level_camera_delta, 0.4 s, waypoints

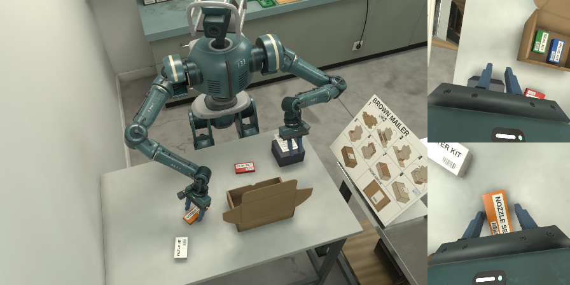R -182 1268 698, -27 93 -26, -71 -1 71, 67. L 261 1126 892, 11 90 -43, -97 0 -26, 28. Base. Camera 1284, -6 76 65, 100 8 0

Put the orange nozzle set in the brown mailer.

R500500500500500500495 L500500500 B500500500
